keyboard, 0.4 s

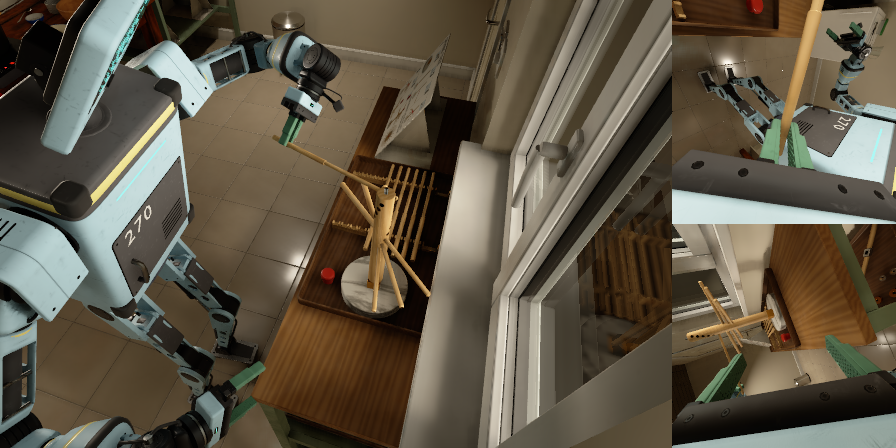R -171 857 267, 63 37 68, -25 93 -27, 110. L -130 686 813, -44 66 -61, -36 -75 -55, 11. Base. Camera 1815, -1 78 62, 100 1 0

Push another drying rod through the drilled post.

L> a25 f26 w4 e8 x11
